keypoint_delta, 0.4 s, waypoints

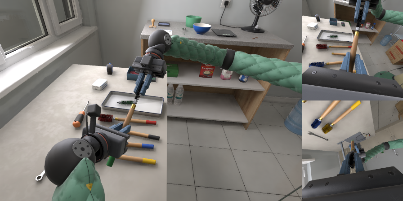R -24 308 474, -32 56 -77, 90 -8 -42, 14. L -68 377 365, 35 41 84, 93 0 -38, 17. Camera 577, 3 59 81, 100 -4 0

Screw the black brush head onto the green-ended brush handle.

R501500500519517504477482496 L500500499484500507515500495
